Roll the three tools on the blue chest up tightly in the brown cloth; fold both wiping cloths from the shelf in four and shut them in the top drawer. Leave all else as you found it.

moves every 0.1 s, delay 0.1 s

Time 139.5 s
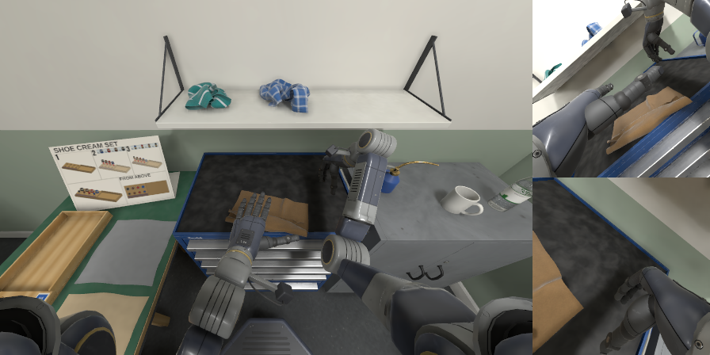C546 R556623364486597483480514597063t515482621i521560625m504560625r486607622l472603603e550617292 L497619310510588546481547414081t615450555i526361602m504347602r483355598l460377585e458626203 E500546

Lt506516492i500498497
Lt504517492
Lt503517492
L500502499t502516492i501498497
L502514501500500499500t501515493e500493490
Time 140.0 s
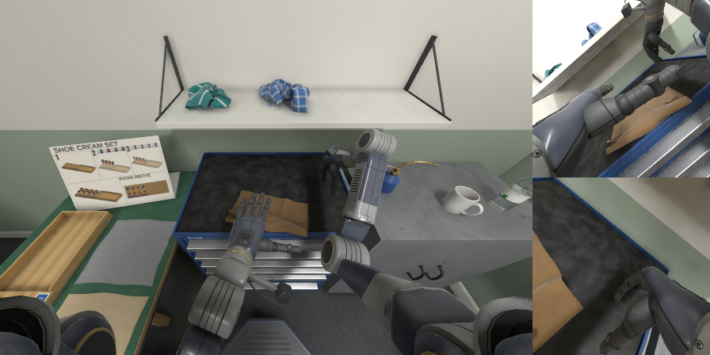C546 R556623364486597483480514597063t515482621i521560625m504560625r486607622l472603603e550617292 L497619310510588546481547414096t623475544i526361603m504347602r483355598l460377585e457626203 E500546

L505528502500500497500t500515492e499489484
L507534502500500497500t499515492i500497497
L507534503501500497500
L506534503501500497500t499506497
L506534503500500497500i500498497
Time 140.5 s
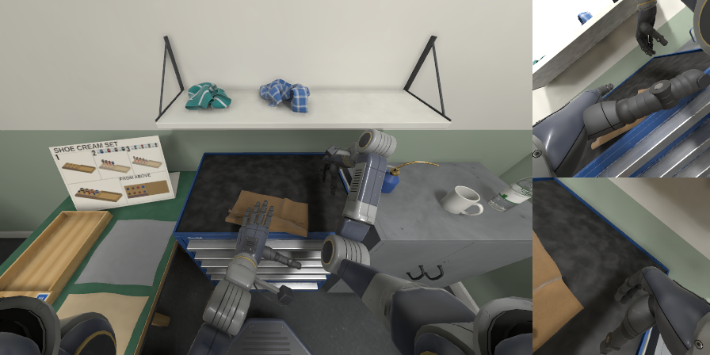C546 R556623364486597483480514597063t515482621i521560625m504560625r486607622l472603603e550617292 L500635312514588546483548414096t623496533i526359601m504347602r483355598l460377585e457621196 E500546

L507534503500500497500i500498497
L506532503500500497500
L503522502t500500499i500498497
L501512500
L500508499
